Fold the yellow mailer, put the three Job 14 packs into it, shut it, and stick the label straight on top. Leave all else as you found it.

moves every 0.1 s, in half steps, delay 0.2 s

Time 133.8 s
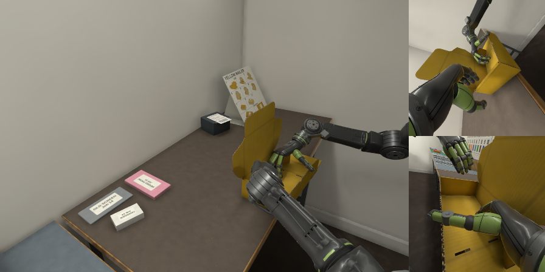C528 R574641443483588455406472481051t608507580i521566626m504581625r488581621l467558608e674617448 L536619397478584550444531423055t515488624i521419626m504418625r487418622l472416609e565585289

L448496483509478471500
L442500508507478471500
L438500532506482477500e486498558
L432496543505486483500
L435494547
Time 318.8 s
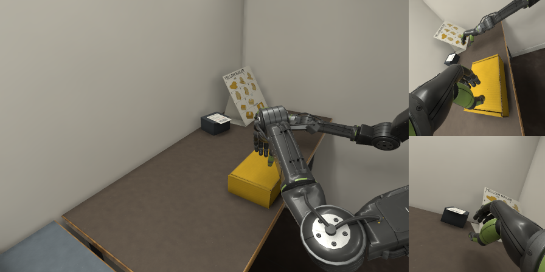C528 R560624529424557531463423552033t515522625i521571625m505571625r487572622l472574609e669615462 L547606418500600508483508402030t515476624i521431625m504430625r487430622l473428609e548584320

B529511520
B515506511
hold
hold
hold
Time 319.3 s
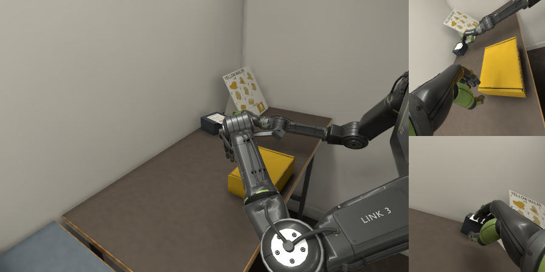C528 R536624524423558526460423550033t515522625i521571625m505571625r487572622l472574609e651615465 L530606414501600509489509401030t515476624i521431625m504430625r487430622l473428609e538584315

hold
hold
hold
hold
hold
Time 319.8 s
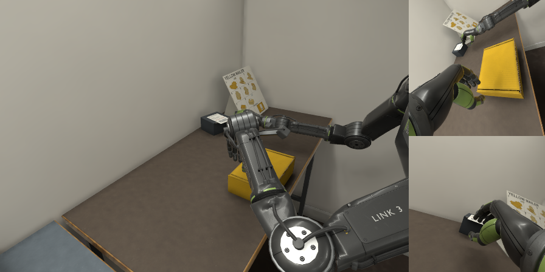C528 R536625525423558526460424550033t515522625i521571625m505571625r487572622l472574609e650615465 L529607414501600508489508401030t515476624i521431625m504430625r487430622l473428609e538584316

hold
R492500513
R481504529
R478504535500498500500
R482502533
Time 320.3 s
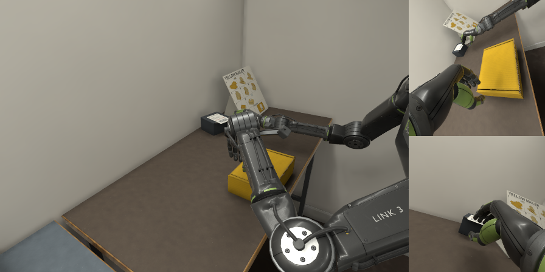C528 R534625528423558526460423550033t515522625i521571625m505571625r487572622l472574609e647614466 L530607414501600508489508401030t515476624i521431625m504430625r487430622l473428609e538584316

R481500529
R479500527
R479500527
R479498525
R487498514
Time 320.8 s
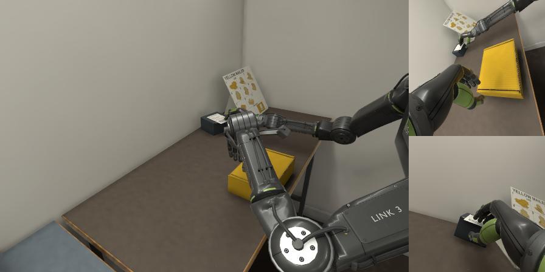C528 R528626537422558526460423550033t515522625i521571625m505571625r487572622l472574609e634608467 L530607414501600508489508401030t515476624i521431625m504430625r487430622l473428609e538584316

hold
R502496498
hold
Rt500506499i500496500m499496500r500495500l500495500
hold
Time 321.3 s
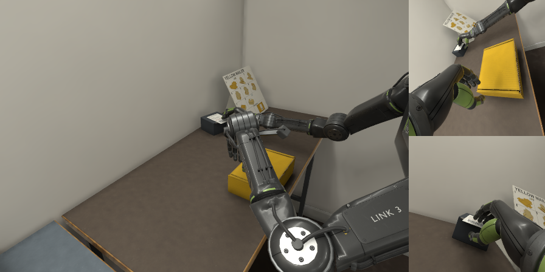C528 R527626539422558526460423550033t515522625i521571625m505571625r487572622l472574609e631606468 L530607414501600508489509401030t515476624i521431625m504430625r487430622l473428609e538584316

Rt500506500r500494500l500495500
Rt500504500i500496500m500496500r500499500l500495500
Ri500496500m500496500l500495500
Rt500504500i500496500l500495500
Rt500504500i500496500m500501500l500495500
